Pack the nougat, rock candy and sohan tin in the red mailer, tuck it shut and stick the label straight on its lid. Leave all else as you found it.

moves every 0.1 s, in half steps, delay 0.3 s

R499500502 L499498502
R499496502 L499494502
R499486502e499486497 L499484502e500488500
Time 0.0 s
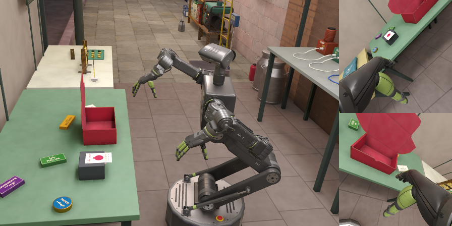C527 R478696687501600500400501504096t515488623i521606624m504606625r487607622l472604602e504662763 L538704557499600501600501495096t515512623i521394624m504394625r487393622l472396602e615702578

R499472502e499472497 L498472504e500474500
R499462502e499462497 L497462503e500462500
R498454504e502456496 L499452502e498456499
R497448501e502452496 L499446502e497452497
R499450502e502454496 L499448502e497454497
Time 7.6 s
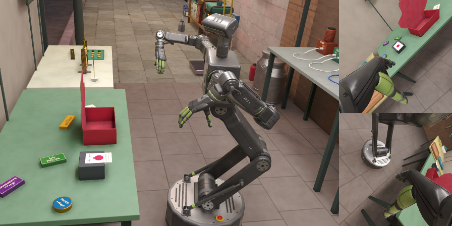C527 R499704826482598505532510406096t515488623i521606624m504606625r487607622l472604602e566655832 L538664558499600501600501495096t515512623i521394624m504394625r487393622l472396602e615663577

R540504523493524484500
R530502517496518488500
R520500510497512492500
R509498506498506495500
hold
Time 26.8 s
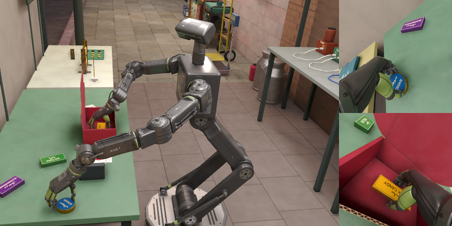C527 R421736655500600500402500481057t515511625i521583626m504583625r488584622l473586610e458676736 L410731511502600501593498537055t512493624i521424625m504422625r488419622l473417609e501668543

R499462497 L503500497t506512501i500483500m500481500r500484500l500484495
R501436498 L506480496t506515500m500485500r500487500l500488496
R501414503t500499500i500501500m500501500e491450505 L510456496t503512499i500493500r500493500
R503400514500498500500 L519446497t499504499r500496500
R504400528500494500500t500496500i500504500m500504500r500504500l500503500 L522452500t497499500
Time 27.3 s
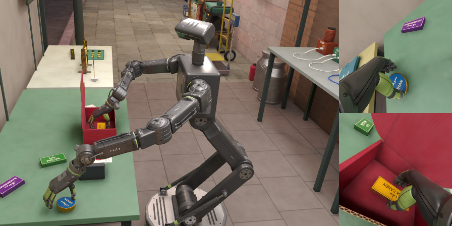C527 R421731654500600500402500481057t515511625i521583626m504583625r488584622l473586610e457673736 L410731511502600501593498537083t517502625i521404626m504403626r488404622l472403606e503667542

R501428555500482500500l500502500 L515472500
R496462585500472500500t500496499m500504500r500504500l500503499 L506488500t498498500
R493486603500468500500t500495499i500504499m500504500r500504500l500504499
R494496605500470500500t500496500m500504500r500504500e556490601
R492506605501474498500t500496500i500505499m500504500r500504500
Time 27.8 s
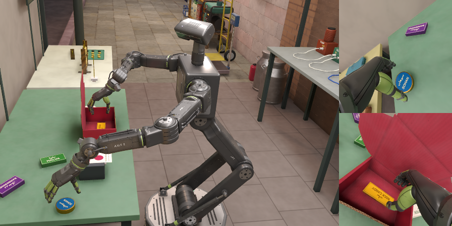C527 R421708663500600500404500472064t515508625i521586626m504586625r488587622l473588610e460661750 L414722509500600500593500537092t516507625i521399626m504400625r488399622l472400605e509663538

R487512601501478498500i500502500l500502499
R483518590500486500500t500498500i500502500m500502500r500502500l500502499
R482522577500492500500
R479524567500496500500l500501500
R474524563500496500500 L501498503
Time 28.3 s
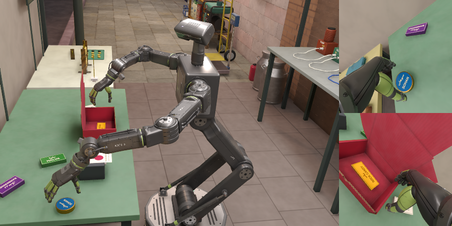C527 R417710693500600500414500448074t515502624i521591625m504591625r488592622l472593608e476661773 L414722509500600500593500537092t515507624i521399626m504400625r488399622l472400605e509663538

R457524562500492500500
R441522560500488500500
R441516543500488500500e483502484
R450508523499488502500
R470500509501492503500
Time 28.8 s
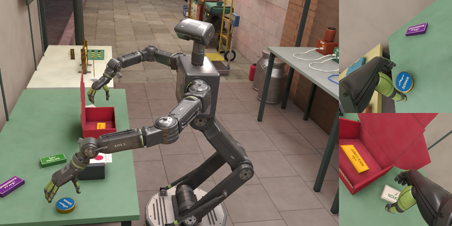C527 R408716708501600500417501444076t515501624i521592625m504592625r488593622l472594607e481663777 L414722509500600500593500537092t515507624i521399626m504400625r488399622l472400605e509663538

hold
hold
hold
R501498503
hold
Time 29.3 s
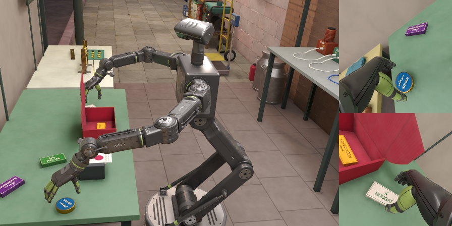C527 R399718713500600500422500438076t515501624i521592625m504592625r488593622l472594607e478664775 L414722509500600500593500537092t515507624i521399626m504400625r488399622l472400605e509663538

L499502502
L499516502
L501532503
L501544503
L500546500t500490500i500508500m500509500r500509500l500507503
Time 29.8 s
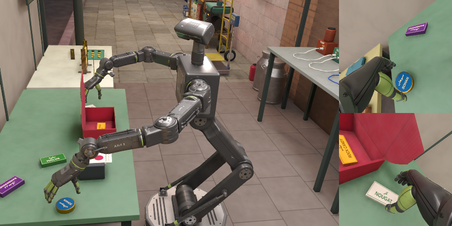C527 R399718713500600500422500438076t515501624i521592625m504592625r488593622l472594607e478664775 L413725509500600500593500537092t515507624i521399626m504400625r488399622l472400605e509664539

L499540502t500487500i500510500m500512500r500511500l500510504
L502528501t500488500i500509499m500512500r500511500
L503512503t500497500i500508499m500512500r500511500l500510502
Lt500504500i500510500m500500499r500510500l500508501
Lt500495500i500499500m500499500r500503500l500502500
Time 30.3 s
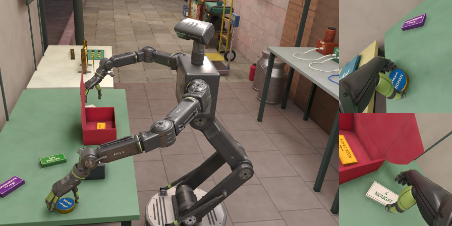C527 R399718713500600500422500438076t515501624i521592625m504592625r488593622l472594607e478664775 L413735509500600500593500537071t515496624i521409626m504410625r488409622l472409608e506669541

Lt500487500i500498500m500498500
Lt500480499i500499500m500502500
Lt500485499i500505500m500505499
Li500509500m500508499r500503500l500501500
Lr500503500
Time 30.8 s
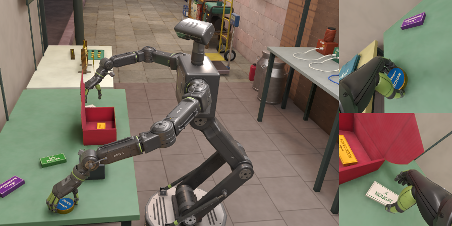C527 R399718713500600500422500438076t515501624i521592625m504592625r488593622l472594607e478664775 L413735510500600500593500537067t516492624i521410625m504410625r488415622l472413609e506669541

hold
L502496501r500503500
hold
hold
L501476503
L502452505
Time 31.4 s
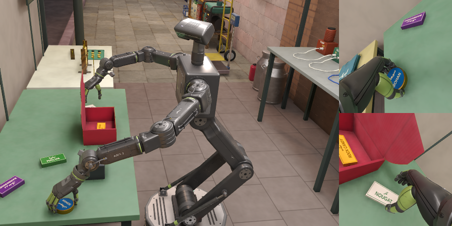C527 R399718713500600500422500438076t515501624i521592625m504592625r488593622l472594607e478664775 L413736509500600500593500537066t516493624i521412625m504411625r487416622l472414609e506669541

L504430517e519464486
L506422537e522458483
L508430564
L512446587
L514462599
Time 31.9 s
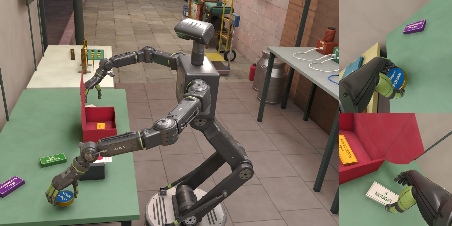C527 R399718713500600500422500438076t515501624i521592625m504592625r488593622l472594607e478664775 L414723513500600500593500537066t516493624i521412625m504411625r487416622l472414609e510662538

L514466603502500501500
L513468605
L514470603e496486500
L516472604501502498500e488484504
L518474604501504498500e485490505
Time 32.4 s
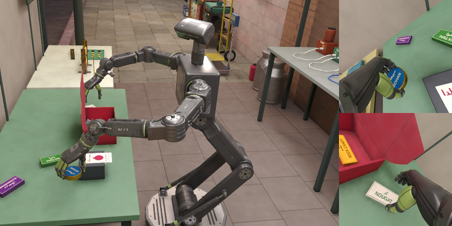C527 R399718713500600500422500438076t515501624i521592625m504592625r488593622l472594607e478663775 L417712539499600500593501537066t516493624i521412625m504411625r487416622l472414609e516658535

L522476604502506501500e484494507
L525480603502506501500e482496508
L528484602501508498500e476494512
L528488596501510498500e473494513
L527492578500510500500e481496510
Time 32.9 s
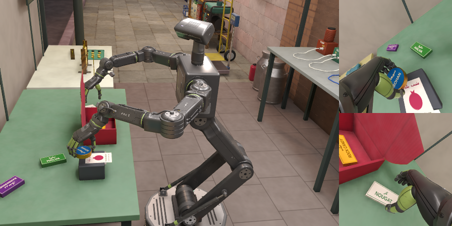C527 R399718713500600500422500438076t515501624i521592625m504592625r488593622l472594607e478663775 L423706570499600500594501533066t516493624i521412625m504411625r487416622l472414609e513655536

L523496566502508501500
L520498573503508499500
L517498587501510498500
L508500598500508500500
L501498604500506500500e434492546
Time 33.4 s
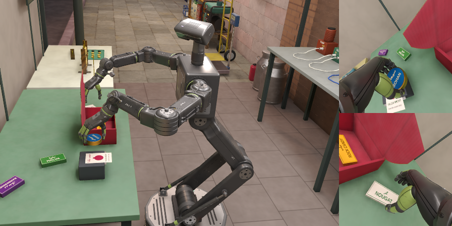C527 R399718713500600500422500438076t515501624i521592625m504592625r488593622l472594607e478664775 L428705589500600500597500526066t516493624i521412625m504411625r487416622l472414609e507655539

L496496606500506500500
L490496604
L487498605500502500500
L484496604e433500581
L482496603502502501500e442496584
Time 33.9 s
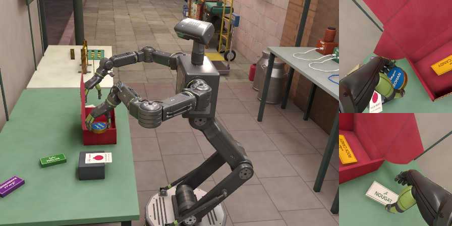C527 R399718713500600500422500438076t515501624i521592625m504592625r488593622l472594607e478664775 L428705617500600500598500520066t516493624i521412625m504411625r487416622l472414609e488654553

L480496602e447498587
L482498598e453500593
L479490593
L486500572
L489496549
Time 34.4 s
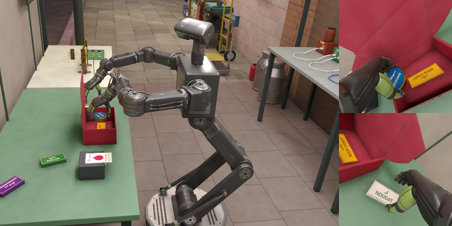C527 R399718713500600500422500438076t515501624i521592625m504592625r488593622l472594607e478663775 L422704646500600500598500519066t516493624i521412625m504411625r487416622l472414609e473653577

L495498524
hold
hold
hold
hold
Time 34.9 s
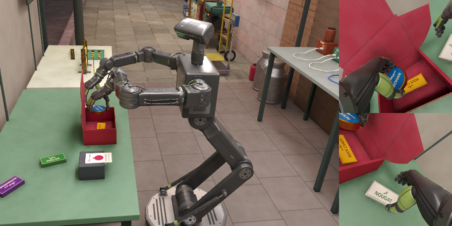C527 R399718713500600500422500438076t515501624i521592625m504592625r488593622l472594607e478664775 L420705658501600500598499519066t516493624i521412625m504411625r487417622l472414609e469654589

hold
L502498496
L502498494t499486500i499506501m501506500r501502499
hold
hold
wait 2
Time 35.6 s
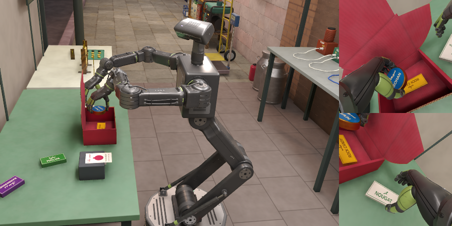C527 R399718713500600500422500438076t515501624i521592625m504592625r488593622l472594607e478664775 L420705658500600501598500519067t515493624i521412626m504411625r488417622l472414609e469654588

R504518500500498500500 L503514497
R506540500 L504534495499500502500
R506558500 L503558497
R504566502t500507500i500492500m500494500r500495500l500495502 L503572497500500500500e499534508
R504560500t500513500i500486500m500488500r500489500l500489502 L503574497
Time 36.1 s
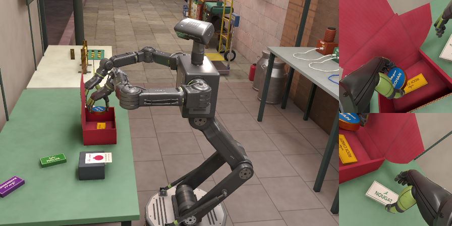C527 R399721713500600500422500437076t515501624i521592625m504592625r488593622l472594607e478665775 L420707657500600500598500519067t515493625i520412626m504411625r488416621l472414609e469656588

R503544497t500513500i500486500m500488500l500489501 L503566499t500489500i500505500m500504500r500501500
R503522499t500512500i500487500m500488500r500489500l500489500 L503552499t500496500i500502500m500501500
Rt500499500i500500501m500497500l500495499 L503536499t500501500i500499500m500499500r500499500l500499500
R504500500t500505500i500499500m500501500 L503518499t500503500i500497500m500497500r500497500
Rt500511499i500498499r500499499 Lt500505500i500495500m500495500r500494500l500495500
